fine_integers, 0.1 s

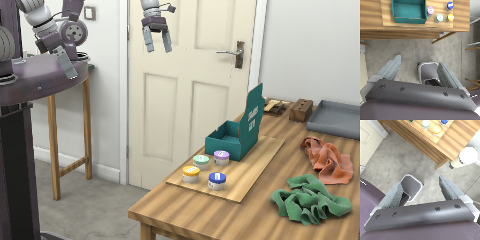R 299 -133 350, 30 32 -90, 73 -69 0, 94. L 347 349 346, 37 -21 -90, -24 -96 13, 94. Base. Camera 1131 -1133 660, -39 85 -34, 90 43 4
29859,-13291,35042,-26605,-11451,-6117,9400,34742,34920,34638,28849,-3199,6034,9400,0,0,0

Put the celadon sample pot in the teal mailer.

30022,-13116,35032,-26616,-11455,-6098,9400,34912,35099,34544,28825,-3193,5989,9400,2683,2674,-12
